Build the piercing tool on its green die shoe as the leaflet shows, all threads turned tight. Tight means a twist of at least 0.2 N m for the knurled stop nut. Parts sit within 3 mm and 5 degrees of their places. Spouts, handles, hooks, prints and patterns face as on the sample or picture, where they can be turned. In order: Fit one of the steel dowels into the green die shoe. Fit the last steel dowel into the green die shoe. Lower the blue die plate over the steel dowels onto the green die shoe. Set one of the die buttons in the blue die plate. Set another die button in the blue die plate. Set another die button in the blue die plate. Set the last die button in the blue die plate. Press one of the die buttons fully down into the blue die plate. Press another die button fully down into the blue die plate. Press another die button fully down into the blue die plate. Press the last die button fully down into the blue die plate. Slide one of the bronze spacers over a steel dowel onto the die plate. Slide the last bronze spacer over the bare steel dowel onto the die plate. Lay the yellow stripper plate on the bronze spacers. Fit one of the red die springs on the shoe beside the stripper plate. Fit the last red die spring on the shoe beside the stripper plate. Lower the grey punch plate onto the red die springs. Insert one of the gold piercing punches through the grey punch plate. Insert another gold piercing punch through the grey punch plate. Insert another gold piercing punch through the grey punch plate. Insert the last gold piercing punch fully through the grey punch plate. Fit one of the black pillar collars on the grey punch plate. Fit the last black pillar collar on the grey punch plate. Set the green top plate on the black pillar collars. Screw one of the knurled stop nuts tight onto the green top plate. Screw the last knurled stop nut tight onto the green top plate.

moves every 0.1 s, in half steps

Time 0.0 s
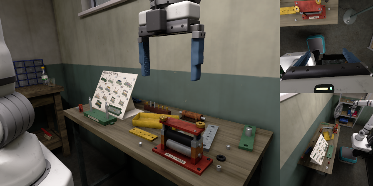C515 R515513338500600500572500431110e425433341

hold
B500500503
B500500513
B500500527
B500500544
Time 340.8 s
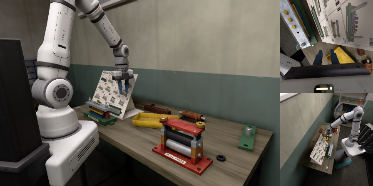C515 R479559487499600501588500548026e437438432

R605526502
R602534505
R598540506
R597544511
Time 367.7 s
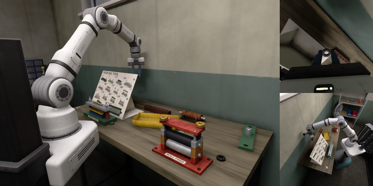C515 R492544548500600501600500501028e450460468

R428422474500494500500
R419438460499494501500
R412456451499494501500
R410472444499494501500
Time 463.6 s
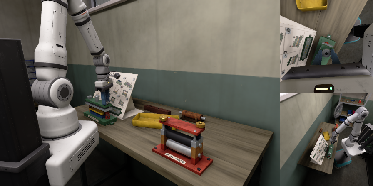C515 R451569479500600500458500409028e428436429

R499500499500606500500
R499500499500606500500
R499500499501606499500
R499500499501606499500
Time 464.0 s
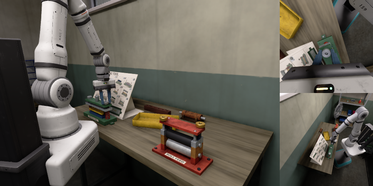C515 R451570479500600500406500465028e428436429

R499500499500602500500
R499500499500584500500
R499500499500560500500
R499500499500534500500
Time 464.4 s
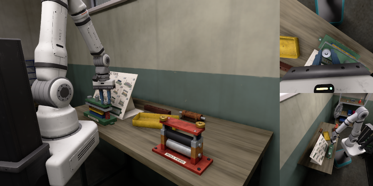C515 R451570479500600500402500519028e428436429

hold
hold
hold
R500500500499486499511
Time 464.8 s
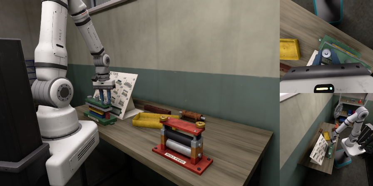C515 R451570479500600500402500521028e428436429

R500500500499468499500
R500500500501436499500
R500498500500408500500
R501498499500396500500
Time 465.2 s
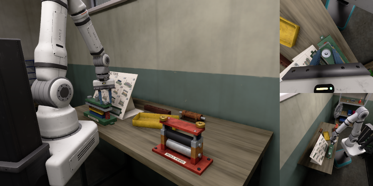C515 R451569479500600500405500469039e428436429

R500500500500394500500
R500500500500394500500
R500500500500394500500
R500500500500394500500
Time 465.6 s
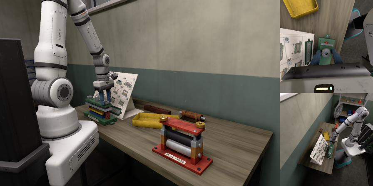C515 R451570479501600501455501411039e428436428

R500500500499392501500
R500500500499392501500
R500500500500394500500
R500500500500394500500
